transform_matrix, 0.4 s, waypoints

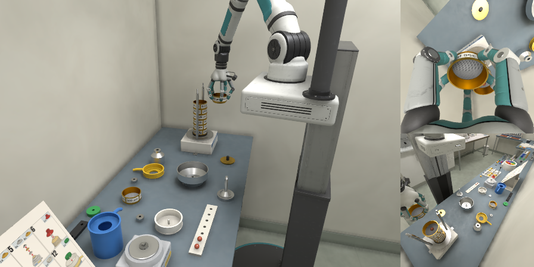R 414 -346 319, 0 0 -100, 99 16 0, 74, tips 0 -44 147, 43 -13 147, 27 37 146, -26 37 147, -42 -14 146. Base. Camera -40 1046 749, 34 -85 -41, -92 -38 1
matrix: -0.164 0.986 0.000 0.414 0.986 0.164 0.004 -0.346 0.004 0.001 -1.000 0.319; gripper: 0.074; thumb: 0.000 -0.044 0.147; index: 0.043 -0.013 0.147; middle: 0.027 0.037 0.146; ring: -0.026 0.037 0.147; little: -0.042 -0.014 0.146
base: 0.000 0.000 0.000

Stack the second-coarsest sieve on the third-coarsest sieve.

matrix: -0.154 0.988 0.000 0.492 0.988 0.154 0.006 -0.342 0.006 0.001 -1.000 0.320; gripper: 0.060; thumb: 0.000 -0.032 0.143; index: 0.027 -0.009 0.142; middle: 0.018 0.024 0.143; ring: -0.016 0.023 0.142; little: -0.027 -0.009 0.142
